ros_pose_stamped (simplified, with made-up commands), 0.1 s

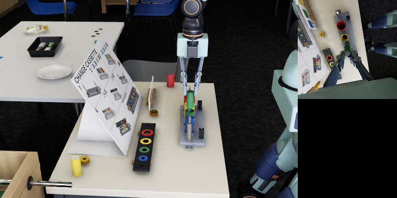R 374 -60 963, 0 0 -100, -100 0 0, 23. Base. Camera 408 1173 1548, 8 -89 -45, -100 -8 -2
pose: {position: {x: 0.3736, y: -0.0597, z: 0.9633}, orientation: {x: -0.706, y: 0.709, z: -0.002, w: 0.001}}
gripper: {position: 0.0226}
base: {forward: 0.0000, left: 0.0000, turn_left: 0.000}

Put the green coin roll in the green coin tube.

pose: {position: {x: 0.3737, y: -0.0597, z: 0.9611}, orientation: {x: -0.706, y: 0.709, z: -0.003, w: 0.001}}
gripper: {position: 0.0134}
base: {forward: -0.0001, left: 0.0000, turn_left: 0.000}
